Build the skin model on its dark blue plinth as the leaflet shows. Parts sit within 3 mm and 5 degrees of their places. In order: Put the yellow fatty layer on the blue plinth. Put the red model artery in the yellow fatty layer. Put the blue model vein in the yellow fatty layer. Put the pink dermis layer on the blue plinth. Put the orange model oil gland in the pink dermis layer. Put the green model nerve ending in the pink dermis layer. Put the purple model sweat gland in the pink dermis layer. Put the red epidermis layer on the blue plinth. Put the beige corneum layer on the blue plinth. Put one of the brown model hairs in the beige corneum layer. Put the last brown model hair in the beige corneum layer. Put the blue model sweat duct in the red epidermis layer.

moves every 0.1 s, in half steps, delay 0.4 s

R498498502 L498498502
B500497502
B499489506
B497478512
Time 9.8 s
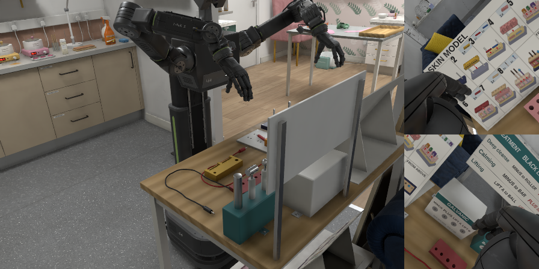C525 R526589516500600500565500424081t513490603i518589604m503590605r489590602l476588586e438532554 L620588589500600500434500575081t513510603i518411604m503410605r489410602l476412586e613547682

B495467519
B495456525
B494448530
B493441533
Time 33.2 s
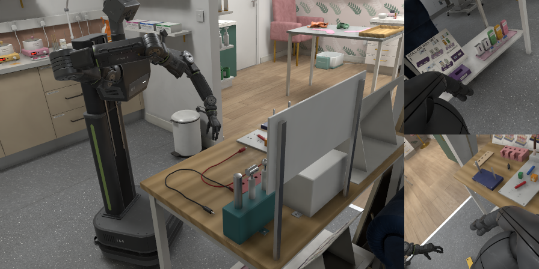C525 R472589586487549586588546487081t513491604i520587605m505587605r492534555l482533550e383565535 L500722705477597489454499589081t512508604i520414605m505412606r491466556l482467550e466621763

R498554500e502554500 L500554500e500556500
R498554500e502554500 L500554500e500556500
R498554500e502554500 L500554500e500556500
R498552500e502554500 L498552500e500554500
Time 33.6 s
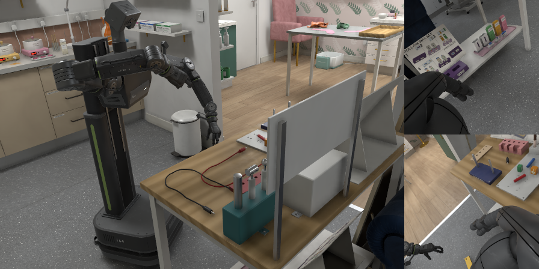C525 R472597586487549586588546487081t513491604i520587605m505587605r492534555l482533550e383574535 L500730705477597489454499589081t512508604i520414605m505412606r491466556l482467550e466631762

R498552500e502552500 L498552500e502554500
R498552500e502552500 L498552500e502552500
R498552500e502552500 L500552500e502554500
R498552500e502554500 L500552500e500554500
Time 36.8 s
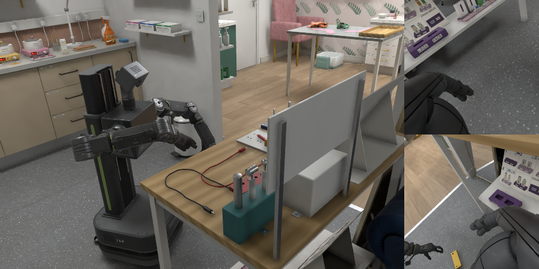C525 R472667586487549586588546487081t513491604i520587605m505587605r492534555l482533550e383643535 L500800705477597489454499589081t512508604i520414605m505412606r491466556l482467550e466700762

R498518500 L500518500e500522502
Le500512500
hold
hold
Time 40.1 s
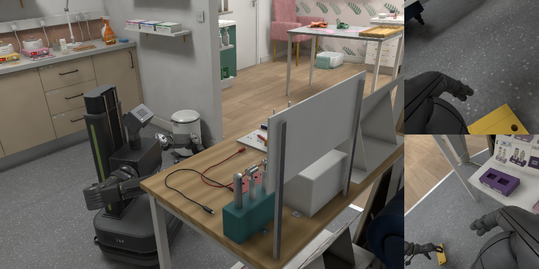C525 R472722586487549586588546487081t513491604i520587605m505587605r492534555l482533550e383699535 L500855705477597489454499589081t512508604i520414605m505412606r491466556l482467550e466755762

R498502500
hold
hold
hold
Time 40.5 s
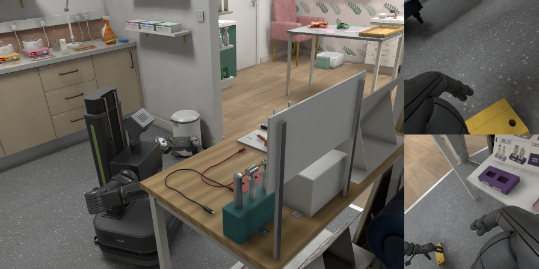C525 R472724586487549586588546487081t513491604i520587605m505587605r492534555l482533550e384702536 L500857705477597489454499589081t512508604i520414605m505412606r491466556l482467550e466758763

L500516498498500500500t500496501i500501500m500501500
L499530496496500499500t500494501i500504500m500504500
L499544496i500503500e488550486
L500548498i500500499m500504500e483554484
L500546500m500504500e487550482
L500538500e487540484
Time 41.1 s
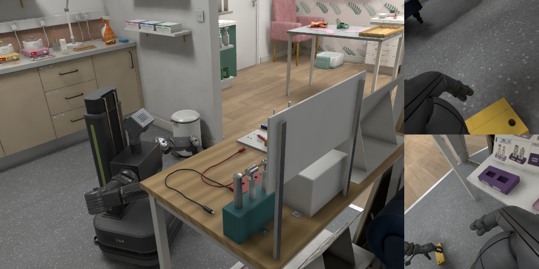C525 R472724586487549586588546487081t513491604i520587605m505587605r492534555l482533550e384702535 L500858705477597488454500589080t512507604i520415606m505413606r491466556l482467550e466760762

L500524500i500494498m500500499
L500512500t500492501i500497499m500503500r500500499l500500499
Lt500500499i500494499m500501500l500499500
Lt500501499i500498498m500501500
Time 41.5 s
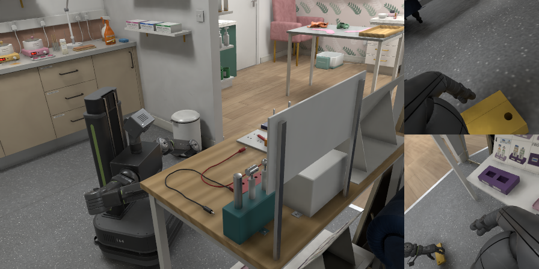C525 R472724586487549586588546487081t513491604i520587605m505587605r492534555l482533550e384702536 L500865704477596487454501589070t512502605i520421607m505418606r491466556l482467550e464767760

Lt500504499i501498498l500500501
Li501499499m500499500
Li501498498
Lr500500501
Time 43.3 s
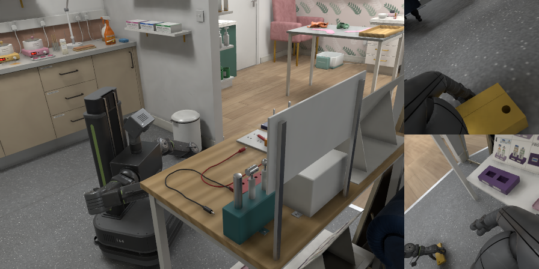C525 R472724586487549586588546487081t513491604i520587605m505587605r492534555l482533550e384702535 L500867704477596487454501589063t513498605i519421607m505424605r491467556l482467551e463769759

Li500512500
Li500508500m500501500
Lt501484500i500502500m500508499r500500499l501500499
Lt502467496i499508499m500516497r500500497l501500498
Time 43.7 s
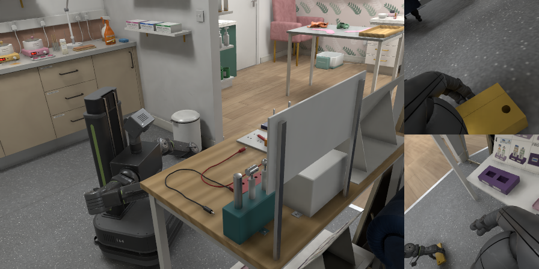C525 R472724586487549586588546487081t513491604i520587605m505587605r492534555l482533550e384702535 L500867704477596487454501589055t513497605i520431606m505429606r491467556l482467551e463769759

Lt503457490i498514497m499519494
Lt503461491i498517497l501500498
Lt502461490i498520496m499521494r500500498l501500498
Li499521496r500500498
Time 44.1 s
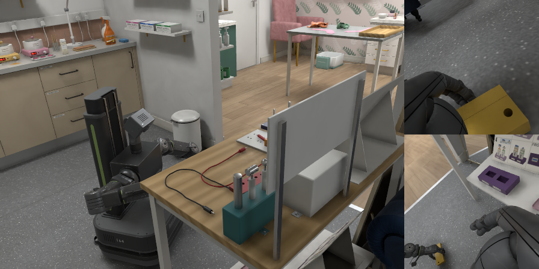C525 R472724586487549586588546487081t513491604i520587605m505587605r492534555l482533550e384702535 L500867704477596487454501589051t513495605i520431606m506431605r491467554l482467549e463769759

Lr500500498l500500498
Lr500500498l500500498
hold
Lr500500498l500500498
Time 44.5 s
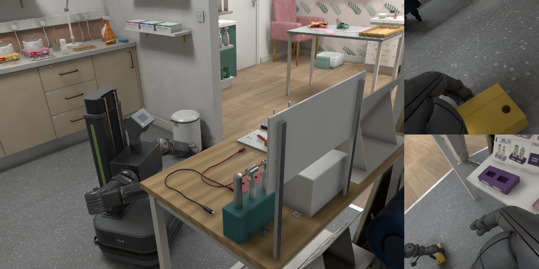C525 R472724586487549586588546487081t513491604i520587605m505587605r492534555l482533550e384702535 L500867704477596487454501589050t513494605i519431605m505431605r492467552l483467547e463769759

hold
R498498500 L500498500
R498492500 L500492500r500499498l500499499
R498486500e500486500 L500486500e502488500
R500476500e502476500 L500476500e502478498
R500468500e502464500 L500468502e502468498
R498460500e502458500 L500458500e500460498
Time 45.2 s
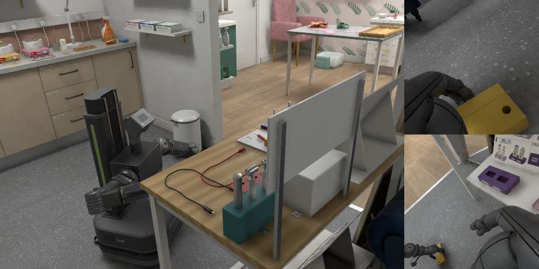C525 R472724586487549586588546487081t513491604i520587605m505587605r492534555l482533550e383702535 L500867704477596487454501589050t513494605i520431605m505432605r492467549l482467544e463769759

R498452500e500450500 L500450500e500452500
R498442500e500444500 L500440500r500499499l500499499e500444502
R498434500e502440502 L500434500e501438504
R498430500e502438502 L500430500e501434506
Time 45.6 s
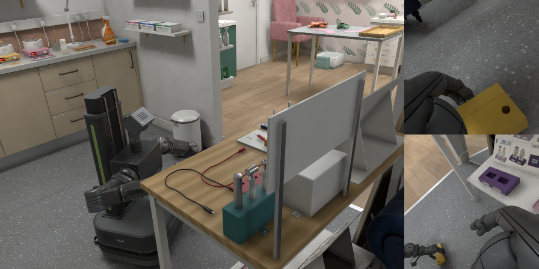C525 R472721586487549586588546487081t513491604i520587605m505587605r492534555l482533550e384698536 L500864704477596487454501589050t513494605i520431605m505432605r492466548l482466544e463765759

R498434500e502440502 L500434500e501438504
R500436500e502440502 L500436500r500499500e500440502
R500440500e502442500 L500440500e500442500
R500442500e502442500 L500440500e502442500
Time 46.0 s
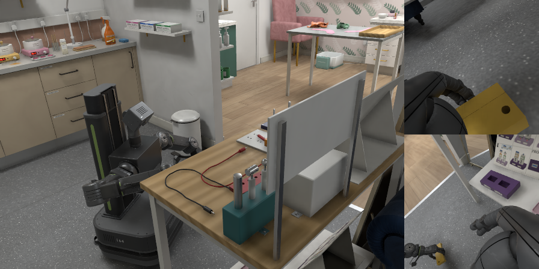C525 R472710586487549586588546487081t513491604i520587605m505587605r492534555l482533550e383689536 L500853704477596487454501589050t513494605i520431605m505432605r492465547l482465543e463755759

R498442500e500442500 L500440500e502442500
R498444500e500444500 L500442500e502444498
R498442500e500442500 L500440500e500444498
R498440500e502440500 L500440500e500442498
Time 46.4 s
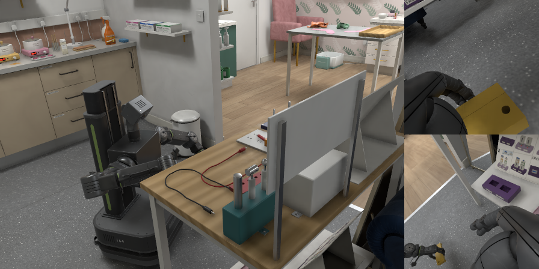C525 R472702586487549586588546487081t513491604i520587605m505587605r492534555l482533550e384680536 L500845704477596487454501589050t513494605i520431605m505432605r492464547l482465543e463746760

R498438500e502438500 L500436500e500440500
R498440500e500438500 L500438500e502440498
R498438500e502438500 L500438500e500440500
R498440500e502440500 L500440500e502442498
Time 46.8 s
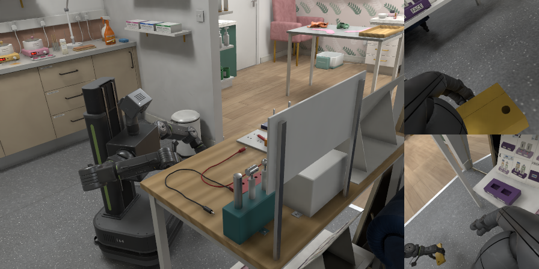C525 R472692586487549586588546487081t513491604i520587605m505587605r492534555l482533550e384671536 L500835704477596487454501589050t513494605i520431605m505432605r492464547l482465543e463737760

R498438500e502440500 L500438500e500440500
R498440500e502440500 L500438500e500440500
R498436500e502438502 L500436500e500438500
R498438500e502438500 L498438500e500440500
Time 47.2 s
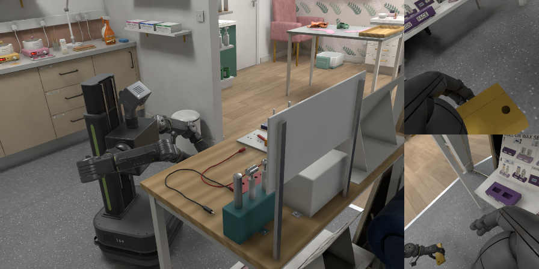C525 R472682586487549586588546487081t513491604i520587605m505587605r492534555l482533550e384661536 L500825704477596487454501589050t513494605i520431605m505432605r492464547l482465543e463728760

R498436500e502438500 L498436500e502438500
R498436500e502438500 L500436500e502438500
R498438500e502438500 L500438500e502440500
R498442500e502440500 L500440500e500442498
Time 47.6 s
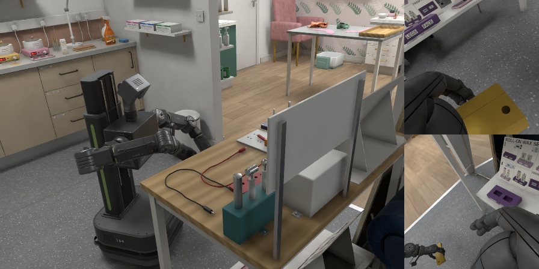C525 R472674586487549586588546487081t513491604i520587605m505587605r492534555l482533550e384652536 L500817704477596487454501589050t513494605i520431605m505432605r492464547l482465543e463718760

R498438500e502438502 L500436500e500440500
R498440500e502440500 L500438500e500440500
R498438500e502438502 L500438500e500440500
R498438500e502440500 L498438500e502440500
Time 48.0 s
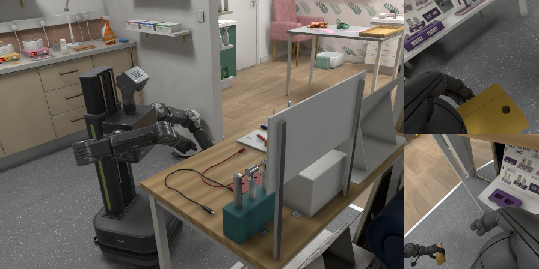C525 R472664586487549586588546487081t513491604i520587605m505587605r492534555l482533550e384642536 L500808704477596487454501589050t513494605i520432605m505432605r492464547l482465543e463709760

R498440500e502440500 L498438500e502440500
R498440500e502440500 L498440500t501461490i498520496e502442500
R498442500e502442500 L500442500e500444498
R498440500e502440500 L500442500e500444498
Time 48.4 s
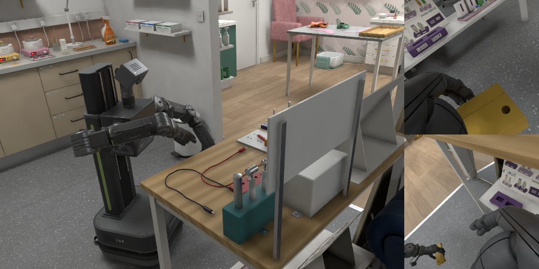C525 R472654586487549586588546487081t513491604i520587605m505587605r492534555l482533550e383633536 L500797704477596487454501589050t513494605i520432605m505432605r492464547l482465543e463699760

R498438500e502438500 L500438500e500440500
R498440500e502438500 L500438500e502440500
R498440500e502440500 L500438500e502440500
R498440500e502440500 L500440500e502442500
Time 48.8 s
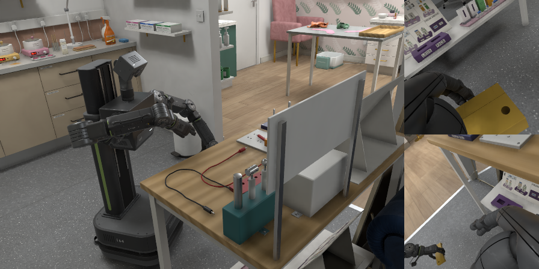C525 R472646586487549586588546487081t513491604i520587605m505587605r492534555l482533550e384624536 L500789704477596487454501589050t511494605i519432605m505431605r492464547l482465543e463690760

R498440500e502442500 L500440500e500442500
R498444500e502442500 L498442500e500444498
R498448500e502444498 L498448500e499448496
R498456500e502448498 L498456500e501454494
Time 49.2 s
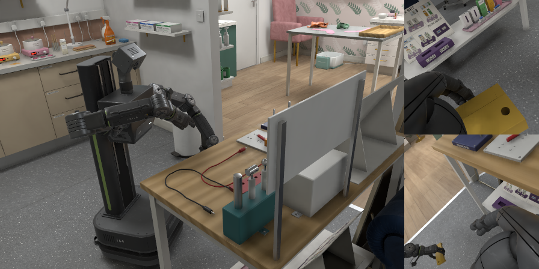C525 R472636586487549586588546487081t513491604i520587605m505587605r492534555l482533550e384615536 L500779704477596487454501589050t511494605i519432605m505431605r492464547l482465543e463681760

R498464500e502458500 L500464500t504461490e501464494
R498474500e502470500 L500474500e501474496
L498482500
hold
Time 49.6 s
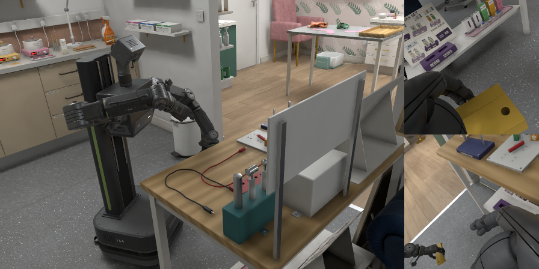C525 R472627586487549586588546487081t513491604i520587605m505587605r492534555l482533550e384606536 L500771704477596487454501589050t511494605i519432605m505431605r492464547l482465543e463673759

hold
hold
hold
R498496500
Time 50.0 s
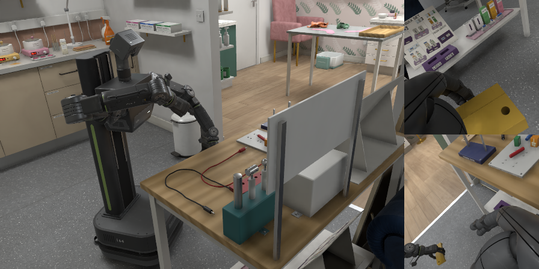C525 R472625586487549586588546487081t513491604i520587605m505587605r492534555l482533550e383602535 L500768704477596487454501589050t512494605i519432605m505431605r492464547l482465543e463669759

R498490500e502492500 L500490500e500494500
R498480500e502482500 L500480500e500484500
R498468500e502468500 L500466500e500470498
R496454501e500454500 L500454500e502456498
R496442501e500442502 L500440500e502442502
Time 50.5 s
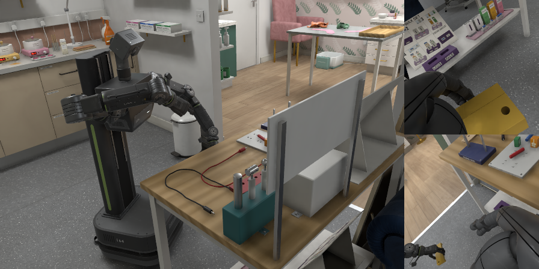C525 R472624586487549586588546487081t513491604i520587605m505587605r492534555l482533550e383602536 L500767704477596487454501589050t512494605i519432605m505431605r492464547l482465543e463669759

R498428500e503436504 L500428500e503432506
R498430500e502438502 L498430502e501434506
R498434500e502440502 L498434502e500438502
R498440500e502440500 L498438500e500442500
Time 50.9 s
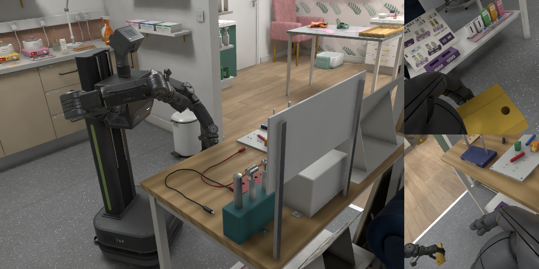C525 R472618586487549586588546487081t513491604i520587605m505587605r492534555l482533550e383596536 L500761704477596487454501589050t512494605i519432605m505431605r492464547l482465543e463663759

R498440500e502440500 L500438500e502442498
R498440500e502438500 L500438500e502440498
R498436500e502436500 L500434500e502438500
R498436500e502436502 L498434498e502438500
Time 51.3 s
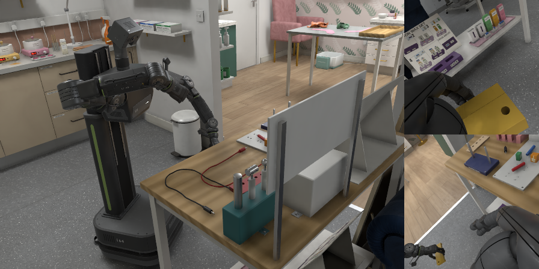C525 R472607586487549586588546487081t513491604i520587605m505587605r492534555l482533550e384587536 L500750704477596487454501589050t512494605i519432605m505431605r492464547l482465543e463653760

R498438500e502440500 L498438500e502440500
R496440501e502442500 L498442500e502442498
R496438501e502440500 L500440500t505461490e500442500
R496440501e500440500 L500440500e500442498
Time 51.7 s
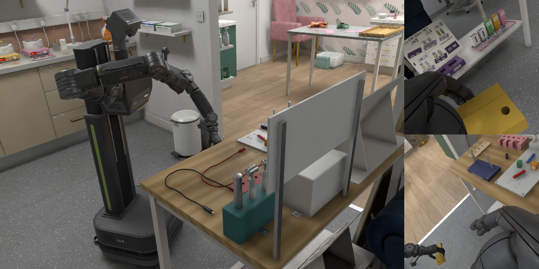C525 R472598586487549586588546487081t513491604i520587605m505587605r492534555l482533550e384577536 L500741704477596487454501589050t512494605i519432605m505431605r492464547l482465543e463643760

R498438500e502438502 L498436500e500440500
R498440500e502440500 L498438500e500442500
R498440500e502440500 L498438500e502442500
R498442500e502442500 L500442500e502444498
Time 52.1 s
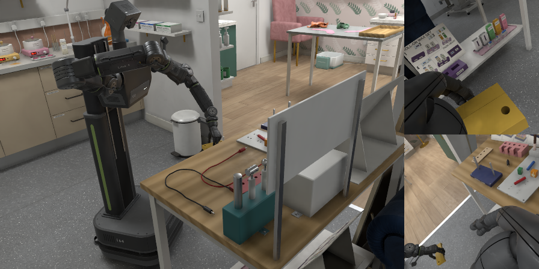C525 R472589586487549586588546487081t513491604i520587605m505587605r492534555l482533550e383568536 L500732704477596487454501589050t514494605i519432605m505432605r492464547l482465543e463634760

R498448500e502444500 L498448500t501461490e501448496
R498458500e502450498 L498458500e501456492
R496472501e500464498 L498472500
hold
